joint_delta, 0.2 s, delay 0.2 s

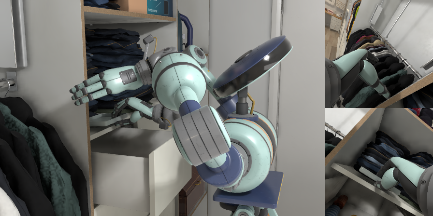R joints 142 -1 -102 124 -132 101 -55, 445 106 24, 82 6 -57, 57 2 82, 2, tips 15 37 124, 21 54 125, 4 55 126, -13 53 121. L joints 15 116 45 133 -98 96 -31, 386 345 161, 89 -18 -41, -19 -98 1, 96, tips 15 12 123, 21 -106 124, 4 -106 125, -13 -107 122. Torso joints 476. Camera -152 1202 291, 36 -92 -18, -93 -36 -1

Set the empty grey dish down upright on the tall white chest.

R469493493507474522508498t502533484i497473485m500498500r502495498 L500499500503499500502500 T501
